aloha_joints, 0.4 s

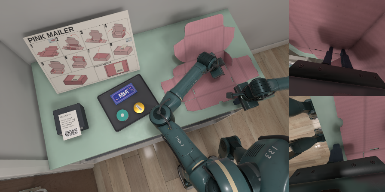R joints 65 29 -78 120 -110 100 -6, 337 -67 12, 1 -1 -100, 100 7 0, 0. L joints 67 20 -74 80 -95 63 -33, 516 -44 18, 5 -58 -81, 100 8 1, 25. Torso joints 374. Base. Camera 188 422 958, 29 -7 -95, -25 -97 0
[1.161, 0.347, -1.284, 1.398, -1.652, 1.095, -0.580, 0.23, 1.137, 0.500, -1.369, 2.100, -1.912, 1.753, -0.107, 0.00, 0.374, 0.000, 0.000, 0.000]

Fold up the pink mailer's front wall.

[1.152, 0.334, -1.295, 1.376, -1.659, 1.090, -0.591, 0.23, 1.144, 0.495, -1.363, 2.045, -1.908, 1.735, -0.156, 0.00, 0.372, 0.000, 0.000, 0.000]
